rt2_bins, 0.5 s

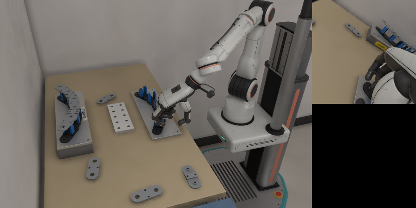R 489 187 76, 1 -2 -100, 99 -15 1, 30, tips 23 30 157, 23 102 158, 9 62 105, -14 57 94, -30 56 85. Base. Camera 809 1116 828, -22 -81 -55, -96 27 0

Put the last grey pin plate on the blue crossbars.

0 126 230 113 128 128 146 199 128 128 128 128 128 128 128 128 128 128 128 128 128 128 128 128 128 128
